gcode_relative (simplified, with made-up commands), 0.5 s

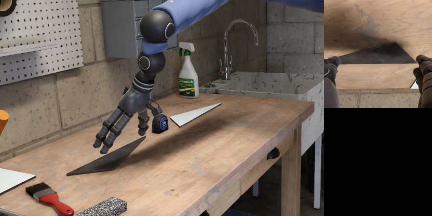R 864 84 88, 46 -5 -89, 17 98 4, 152, tips 0 -92 176, 15 91 179, -15 91 178. Camera 147 1178 494, 45 -86 -24, -89 -46 -6

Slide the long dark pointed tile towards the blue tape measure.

G91 G1 X1.2 Y-1.2 Z-48.1
